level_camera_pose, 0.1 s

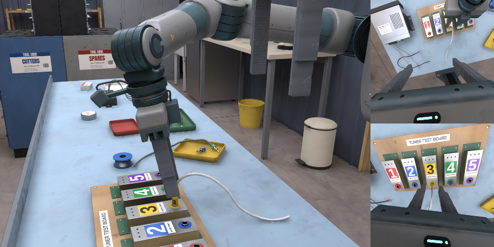R -25 330 601, 21 98 1, -4 0 100, 40. L 128 100 496, 0 100 0, -18 0 98, 128. Camera 417, 0 33 94, 100 0 0
R494582400521598501496500600040 L532525374500600500482500598128

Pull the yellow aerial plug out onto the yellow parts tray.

R494583400
